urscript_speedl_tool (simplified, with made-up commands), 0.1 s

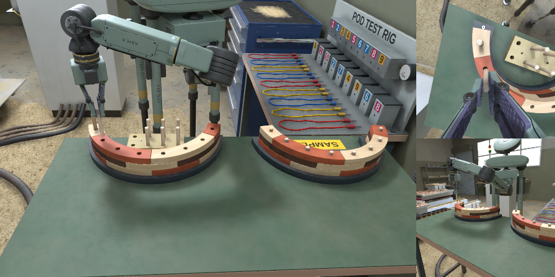R -303 463 785, 0 100 0, 92 0 40, 9. Base. Camera 636, 2 58 82, 100 -4 0

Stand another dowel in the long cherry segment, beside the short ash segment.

speedl(in_tool([0.005, 0.002, 0.039, 0.00, 0.00, 0.00]), a=5)
rq_move(255)
set_base([0.000, 0.000, 0.00])
